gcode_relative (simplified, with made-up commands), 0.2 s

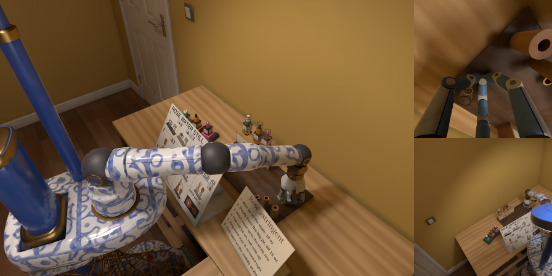R 684 -90 24, 0 -1 -100, -54 84 -1, 9, tips 0 -13 146, 10 7 146, -11 5 146. Base. Camera 217 -645 978, 19 71 -68, 96 -29 -4

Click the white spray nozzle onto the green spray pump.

G91 G1 X-0.8 Y0.3 Z2.6 A0.0 B0.0 C0.0 S0.0
M100 (middle) -0.4 1.1 1.1
